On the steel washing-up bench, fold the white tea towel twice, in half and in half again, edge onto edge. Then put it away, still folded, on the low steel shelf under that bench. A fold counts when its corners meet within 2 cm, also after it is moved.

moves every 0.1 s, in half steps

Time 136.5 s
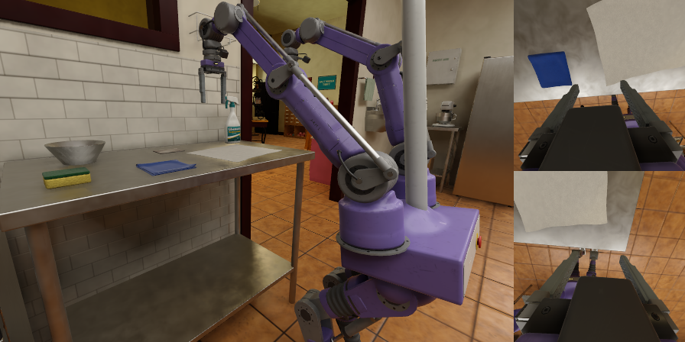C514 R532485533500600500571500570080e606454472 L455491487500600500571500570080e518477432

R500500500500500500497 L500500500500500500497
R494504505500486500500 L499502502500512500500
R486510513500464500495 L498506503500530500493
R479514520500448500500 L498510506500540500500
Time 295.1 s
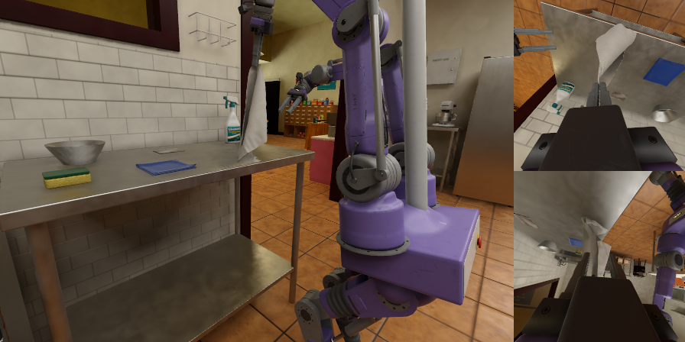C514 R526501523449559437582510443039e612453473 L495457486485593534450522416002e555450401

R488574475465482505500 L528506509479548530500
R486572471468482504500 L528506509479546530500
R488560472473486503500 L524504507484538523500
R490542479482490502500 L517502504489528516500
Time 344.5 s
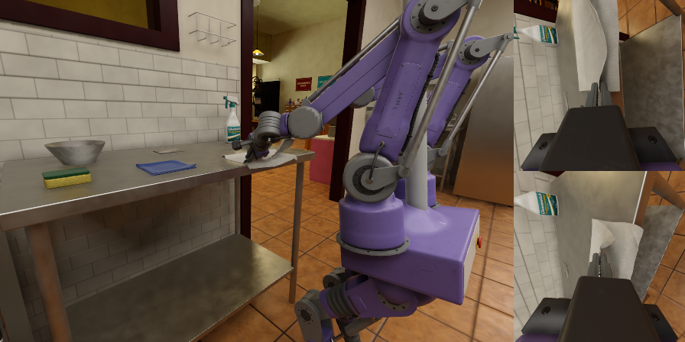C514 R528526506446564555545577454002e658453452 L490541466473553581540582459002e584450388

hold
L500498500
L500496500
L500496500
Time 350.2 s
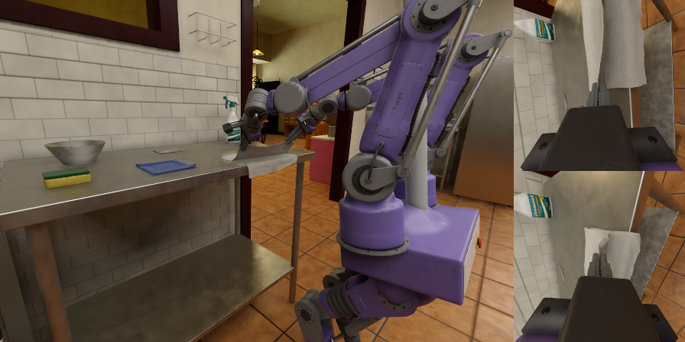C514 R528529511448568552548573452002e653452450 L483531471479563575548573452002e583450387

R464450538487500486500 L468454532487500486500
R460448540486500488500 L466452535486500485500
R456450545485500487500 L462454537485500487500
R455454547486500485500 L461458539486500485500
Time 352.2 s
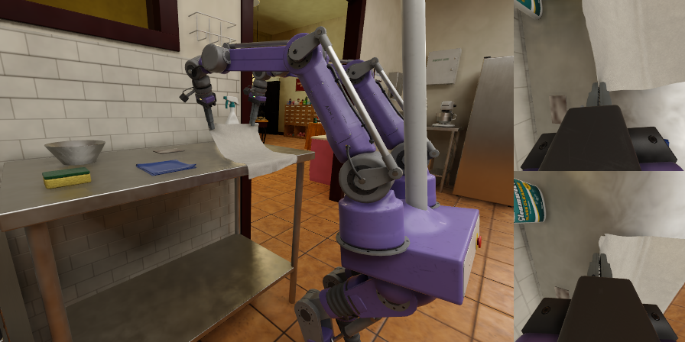C514 R490516550481596519568527432002e587465482 L449517506509589544568526431002e528463419

R493514507 L493512507
R496508502
hold
R500500500 L500500500
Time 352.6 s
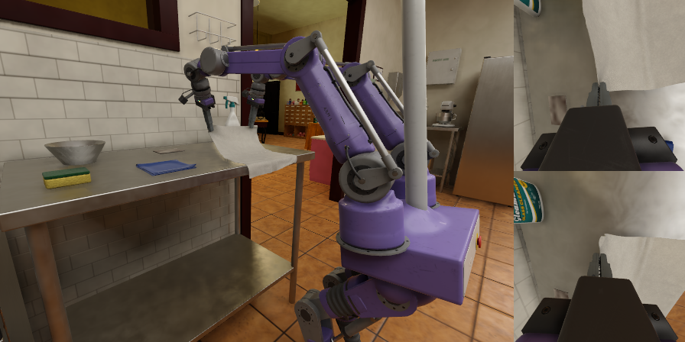C514 R489518551482597518568526431002e586467483 L448519507509590543568526431002e527464420

hold
L500500500499500497500
L500500500
L500500500500500500500
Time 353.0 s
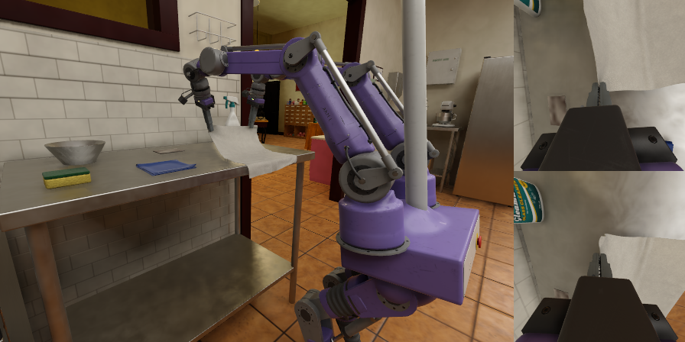C514 R489518552481597518568526431002e586467483 L448519507510590543568526431002e526464420

hold
hold
hold
R497500505 L495500504
R493500507 L492500509
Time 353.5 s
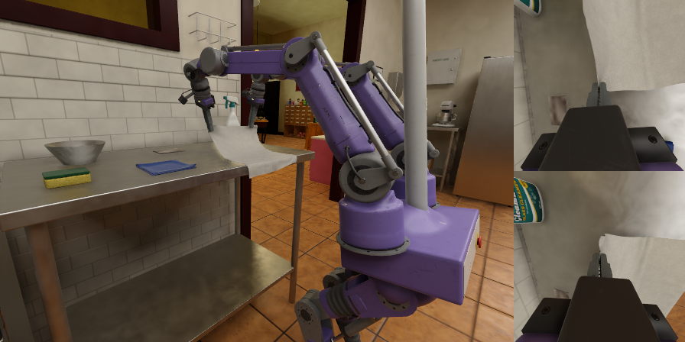C514 R489518552481597518568526431002e585467483 L448518507510590544568526431002e526464420

R492500509 L489500512
R490500510 L490500510
R490500510 L490500510
R492500509 L490500510
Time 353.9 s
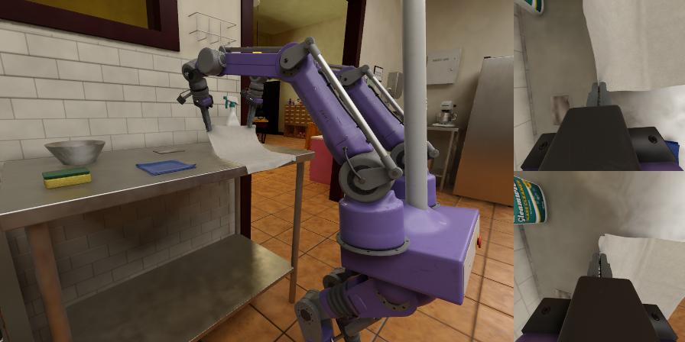C514 R486518554482597518568526431002e582470485 L445518509510590543568526431002e523467422

L494500505
R499500502
hold
hold
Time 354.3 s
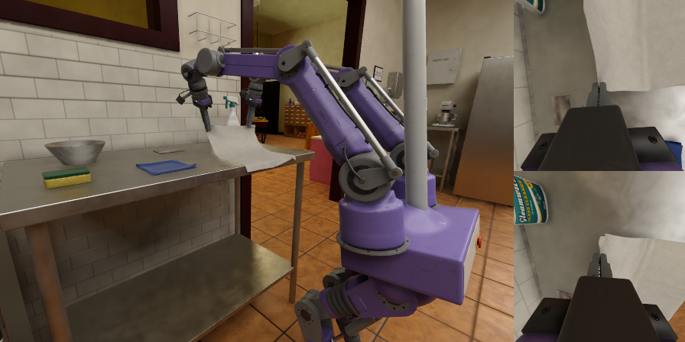C514 R486518555481597518568526431002e582471486 L445518510510590543568526431002e522468423

hold
hold
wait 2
R503490495 L501488498
R510478490502500501500 L505476493502500501500
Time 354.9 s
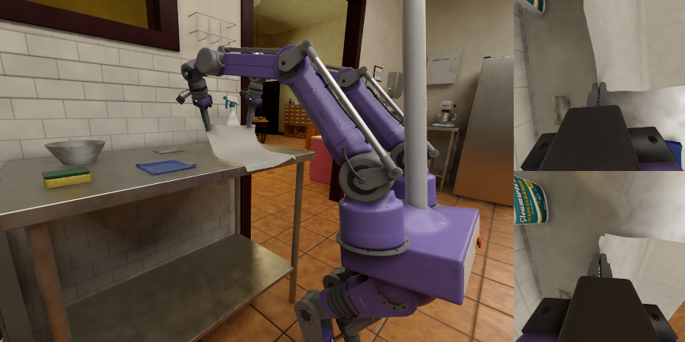C514 R486517554482597518568526431002e582471485 L445518510510590543568526431002e522468423

R520470478505500503500 L515474481503500502500
R530466464507500505500 L528474471505500506500
R536466459505500506500 L532476464507500507500
R539470459505500506500 L533480462507500507500
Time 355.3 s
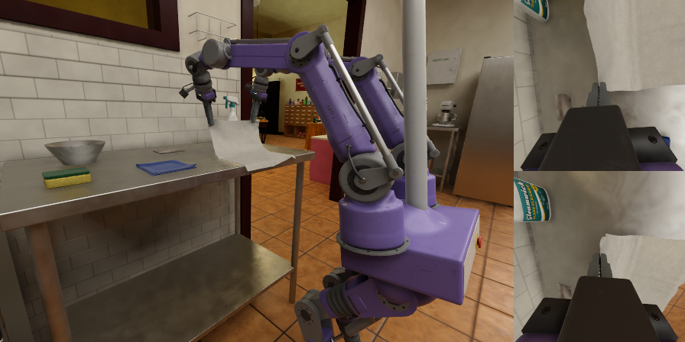C514 R492510548478595522567531432002e592461478 L450512504506588547567531432002e531460416

R538478459507500507500 L533484462505500506500
R538482456507500507500 L535486461507500507500
R539486454507500507500 L536488459509500508500
R541492455509500508500 L536494459509500508500
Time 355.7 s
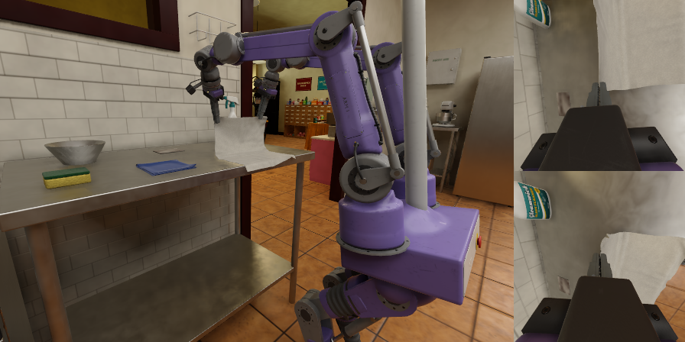C514 R500506538472592528565539435002e607453468 L457509496501585552565539435002e544453407

R538506459512500511500 L535506461510500510500
R537522460512500511500 L534520465512500511500
R536532462511500512500 L531530466513500514500
R533538462513500514500 L530534467513500514500
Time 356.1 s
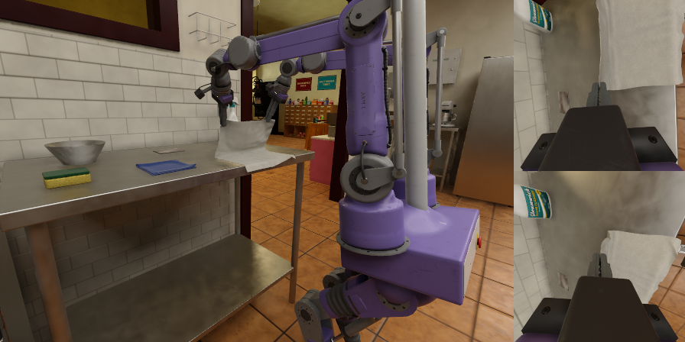C514 R509510529465586536561550439002e623449459 L464512488494580560561551439002e558449399

R533544462514500512500 L529536469511500512500
R534546465512500511500 L528540471511500512500
R533546467513500514500 L528542471514500512500
R532548464513500514500 L529542469514500512500
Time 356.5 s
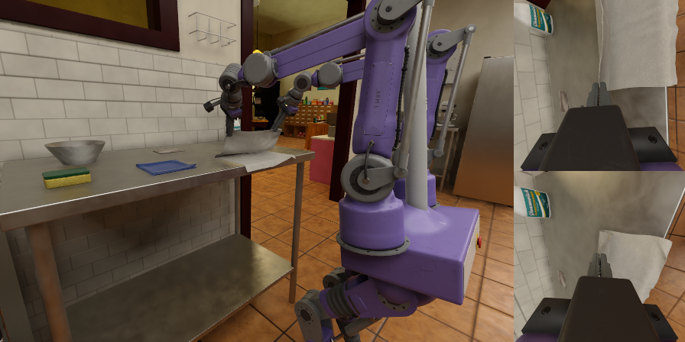C514 R516520521456578544555562444002e637449454 L471521481486573567555562444002e569448393

R532548464513500514500 L529542469514500515500
R533546467514500515500 L529544469514500515500
R529542469514500515500 L528542471513500514500
R525538471514500512500 L525538474511500512500
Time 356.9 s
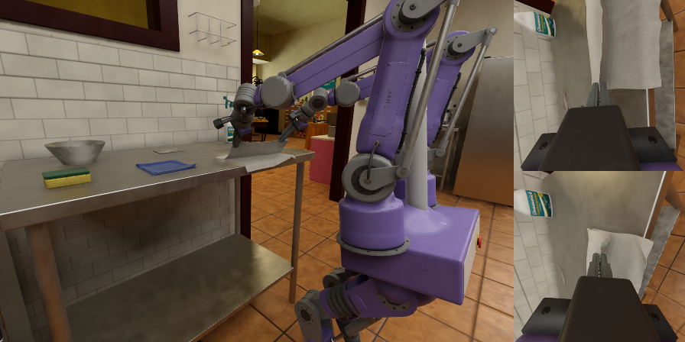C514 R522529515449569551549572451002e647450451 L476529475480564574549572451002e577449390

R522534476510500510500 L520532478511502512500
R518528481509500508500 L516526480510500510500
R512518486505500506500 L511518488507500505500
R506508492 L505510493
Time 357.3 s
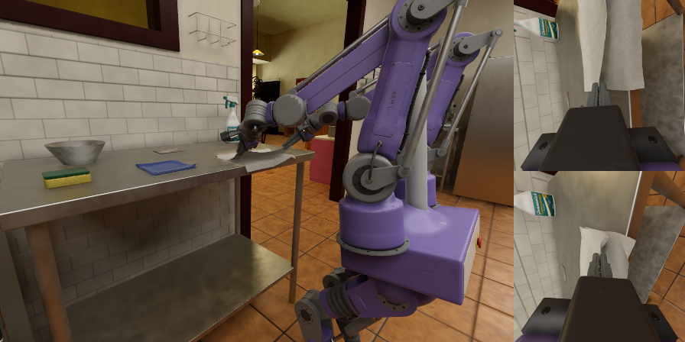C514 R527536509444561556543580457002e650451452 L481536470475556579543580457002e579449390

R501504498
hold
R500500500502500501500
L502500501501500503500
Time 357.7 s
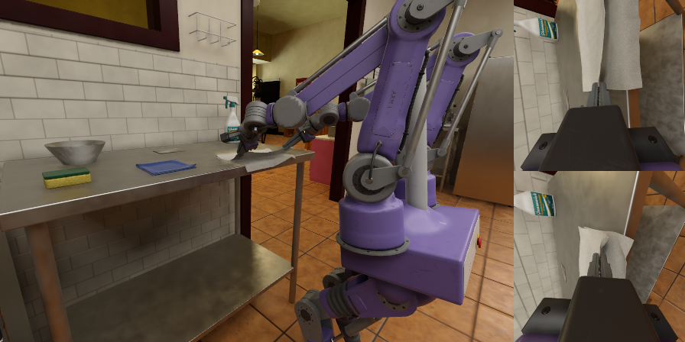C514 R527537509444560557542580457002e650451452 L481537470475556579543579457002e579449390

hold
L500500500
R499496502 L497496501
R495480507496502495500 L495482504496500495500
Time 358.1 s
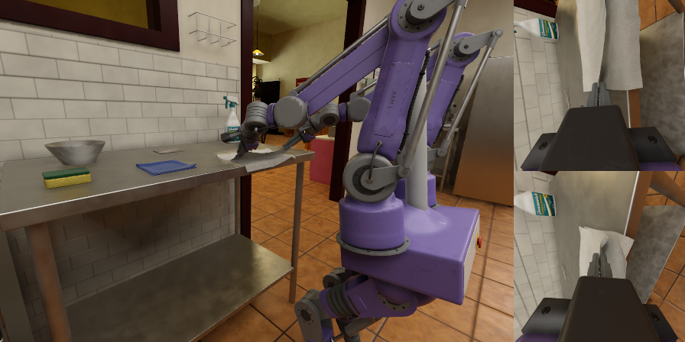C514 R527536509444560557542580457002e651451452 L481536470475556579542580457002e579449390

R489462512493502493500 L495468507493500493500
R486454513491500492500 L492460509491500492500
R488454514491500492500 L492458509491500492500
R488456514491500492500 L492462509491500492500
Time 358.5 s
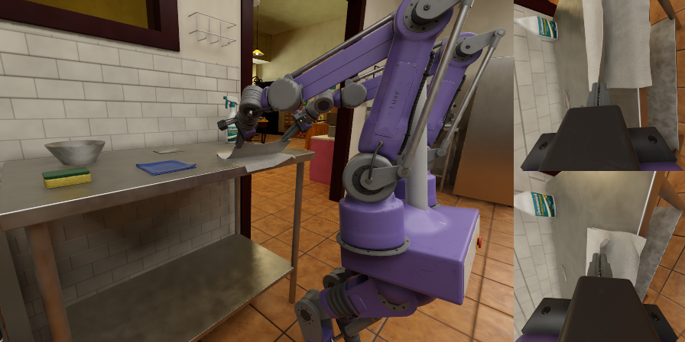C514 R525527512448567553547574452002e651451451 L479528471478562575547574452002e581450389

R489460512491500492500 L492466509492500490500
R490464510491500492500 L493468507492500490500
R489468509493500493500 L493470507491500492500
R489468509493500493500 L493470507491500492500
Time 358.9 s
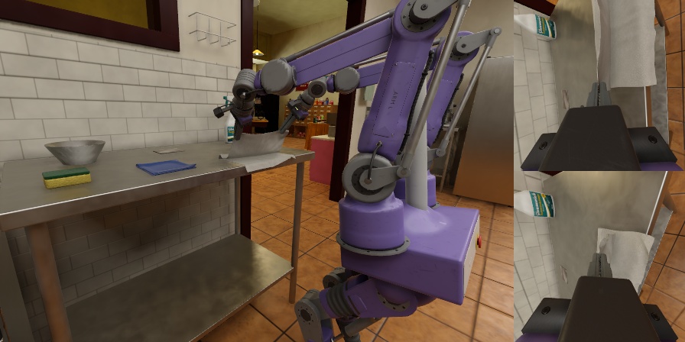C514 R522519514453574548552567447002e648450451 L478521473483569571552567447002e580449389

R490468510491500492500 L493472507491500492500
R490470510491500492500 L495474507491500492500
R492474509491500492500 L495476507493500493500
R494482505 L497484505496500495500
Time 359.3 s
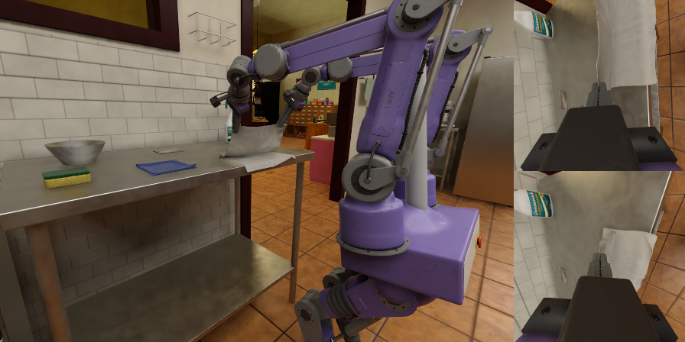C514 R520512516458580543556560443002e643449452 L476515474487574566556560443002e577449390

R498492503497500498500 L499492502497500498500
L500496500498500499500
hold
R500500500
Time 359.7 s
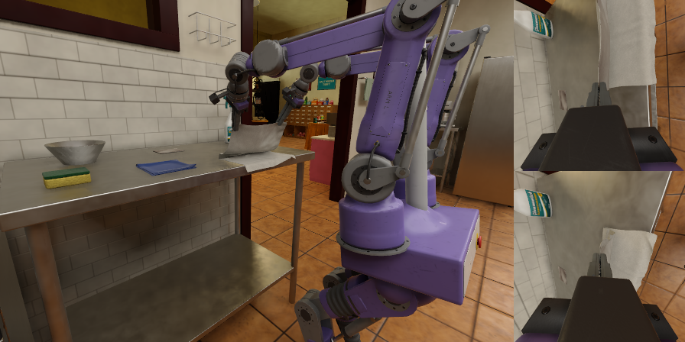C514 R520511516458581542556559442002e642449452 L476514475488575565557559443002e576449390

hold
hold
hold
hold
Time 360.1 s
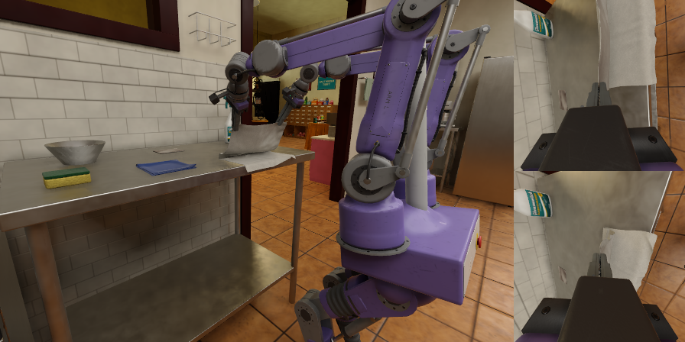C514 R520511516458581542556559442002e642449452 L476514475488575565557559443002e576449390

R507514493503500502500 L508514491503500502500
R512530486507500505500 L517528483505500506500
R514536483507500507500 L519534479507500507500
R513540485509500508500 L516536484509500508500
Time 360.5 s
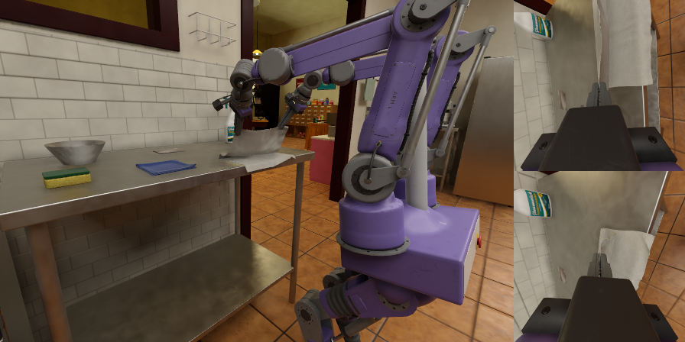C514 R522516514456577545554563445002e646450451 L479519472486572568555563445002e580450388

R512544486510500510500 L512542486509500511500
R512546486510500510500 L511544488509500511500
R513546485509500511500 L514540487510500510500
R516544484509500511500 L514538487510500510500
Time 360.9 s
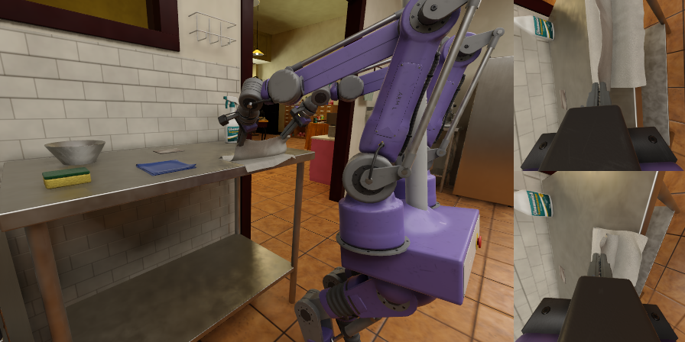C514 R525526511450570551549572450002e651451451 L482528469480565574549571450002e584450388

R517542483509500508500 L514536487509500508500
R516538480509500508500 L512534486509500508500
R514534483509500508500 L511530488509500508500
R512530486507500507500 L510526490507500507500
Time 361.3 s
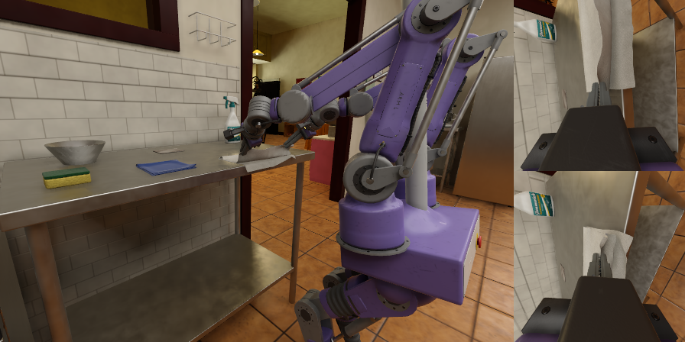C514 R528535507445562556543578455002e653452452 L485536466476558578544578456002e584450389

R511528488507500505500 L508524491505500506500
R511526488505500503500 L508524491504500505500
R511524488503500502500 L507522493502500504500
R510520490502500504500 L506516495503500502500
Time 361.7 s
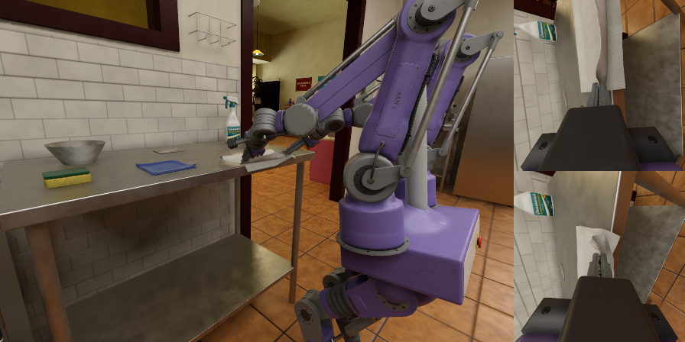C514 R531541504443558558541581458002e652451454 L486541464474554580541581458002e583450390

L505508496
R501502498 L501504498
hold
hold
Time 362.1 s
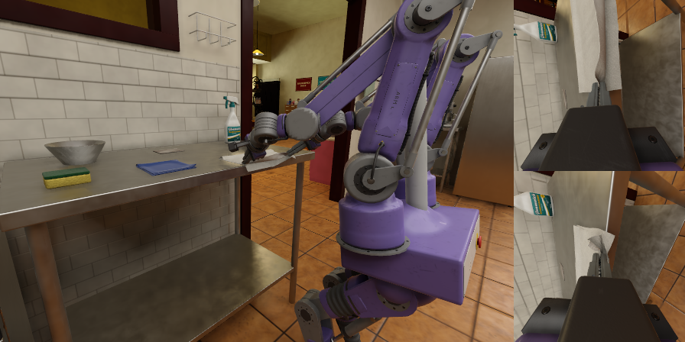C514 R531542504443557558540582459002e652451454 L487542464474553580541582459002e582450390

hold
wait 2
R490480510496500495500 L490480510495500497500
R481456521491500492500 L481460521491500492500
R477446526490500490500 L477454526490500490500
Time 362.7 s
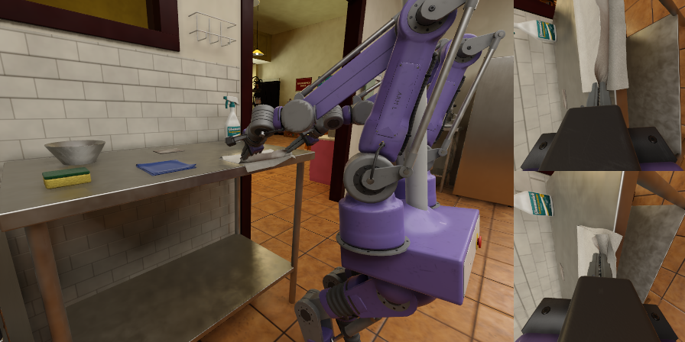C514 R529537506445561556543579456002e653452453 L485538466475557578543579456002e583450389

R475446529489500488500 L473452528488500489500
R472446534487500486500 L471450531487500486500
R467444538486500488500 L470450533487500486500
R465442539487500486500 L469446534487500486500
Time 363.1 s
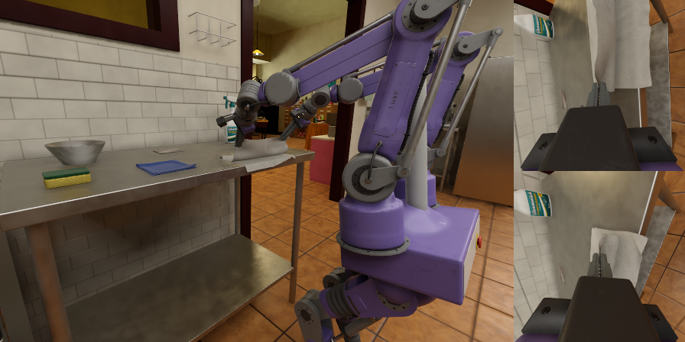C514 R523525513451572550550570449002e648451451 L479527473481567572550570449002e580449389

R463440543486500485500 L468444536486500485500
R459444545484500484500 L465448539484500484500
R456450550484500484500 L462454541484500484500
R454466553484500484500 L459466545484500484500
